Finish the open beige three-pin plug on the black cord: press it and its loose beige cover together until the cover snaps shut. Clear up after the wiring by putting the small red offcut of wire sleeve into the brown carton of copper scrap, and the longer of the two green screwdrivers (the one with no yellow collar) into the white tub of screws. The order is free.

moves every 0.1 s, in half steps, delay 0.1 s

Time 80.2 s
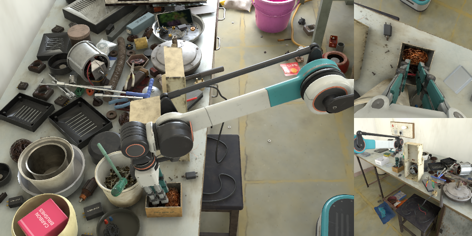C547 R468763416517599500501500400024e576677433

hold
hold
R503490501
R503478501
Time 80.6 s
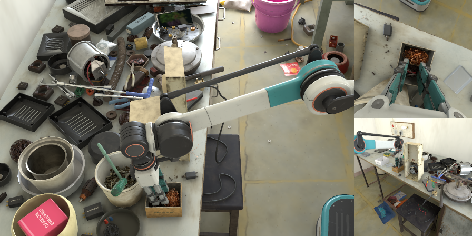C547 R468763416517599500501500400031e576677433

R505462502
R505446502501500502500
R514434502501500506500
R527430500501500511527
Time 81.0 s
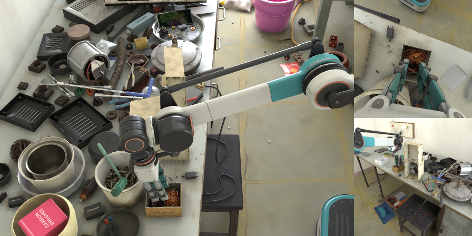C547 R469755416516599500501500400031e578666433

R538430501501500515500
R547434502500500518540
R543450501499500516532
R530468501499500512500
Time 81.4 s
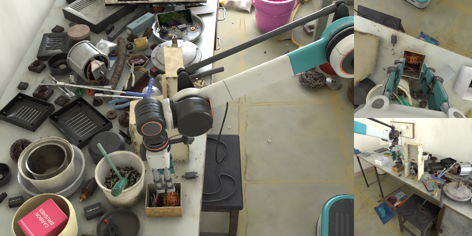C547 R477741416504600500501500400071e590639434

R514484502
hold
hold
hold
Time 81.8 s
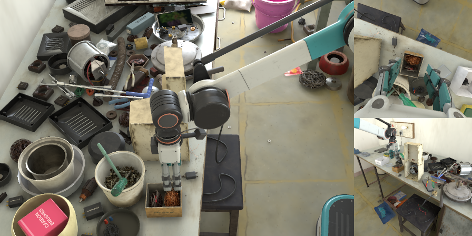C547 R480738416500600500501500400072e592636434

R505496502
hold
hold
hold
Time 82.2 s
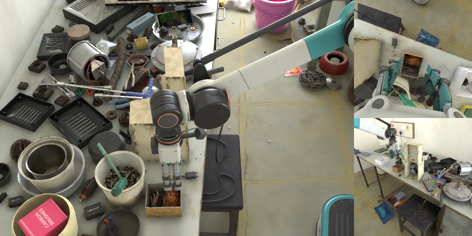C547 R480738416500600500501500400072e592636434

hold
hold
hold
hold
